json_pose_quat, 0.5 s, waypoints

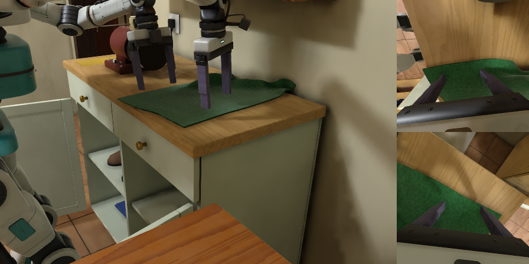R 543 -317 907, 8 -2 -100, -91 -41 -6, 109. L 488 -82 898, 2 -23 -97, 100 7 0, 107. Camera -40 -1062 1226, 52 75 -41, 82 -57 1
{"right": {"position": [0.543, -0.317, 0.907], "rotation": [0.011, -0.837, 0.545, -0.038], "gripper": 0.109}, "left": {"position": [0.488, -0.082, 0.898], "rotation": [0.087, 0.678, 0.726, -0.079], "gripper": 0.107}}

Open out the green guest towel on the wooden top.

{"right": {"position": [0.525, -0.316, 0.892], "rotation": [0.032, -0.750, 0.659, 0.032]}, "left": {"position": [0.492, -0.074, 0.883], "rotation": [0.083, 0.678, 0.726, -0.077], "gripper": 0.111}}
